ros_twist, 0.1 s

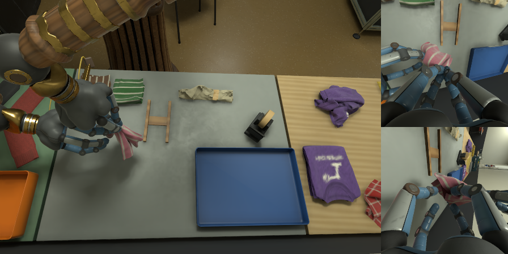R 661 19 139, 1 90 -44, 71 31 64, 50, tips 0 -35 179, 35 0 179, 0 35 179, -34 0 179. L 660 84 239, 1 29 -96, -70 69 20, 1, tips 0 7 182, 11 0 180, -1 -13 180, -9 -2 182. Base. Camera 890 266 800, -37 7 -93, 1 100 7

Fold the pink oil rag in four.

right_twist: {linear: {x: -0.001, y: -0.053, z: 0.021}, angular: {x: 0.00, y: 0.00, z: 0.00}}
right_gripper: {position: 0.054}
right_thumb: {thumb_x: 0.000, thumb_y: -0.020, thumb_z: 0.000}
right_index: {index_x: 0.025, index_y: 0.001, index_z: 0.003}
right_middle: {middle_x: 0.000, middle_y: 0.031, middle_z: 0.000}
right_ring: {ring_x: -0.034, ring_y: 0.002, ring_z: -0.002}
left_twist: {linear: {x: 0.000, y: 0.000, z: 0.000}, angular: {x: 0.00, y: 0.00, z: 0.00}}
left_gripper: {position: 0.000}
left_thumb: {thumb_x: 0.000, thumb_y: 0.000, thumb_z: 0.000}
left_index: {index_x: 0.000, index_y: 0.000, index_z: 0.000}
left_middle: {middle_x: 0.000, middle_y: 0.000, middle_z: 0.000}
left_ring: {ring_x: 0.000, ring_y: 0.000, ring_z: 0.000}
cmd_vel: {linear: {x: 0.000, y: 0.000}, angular: {z: 0.00}}
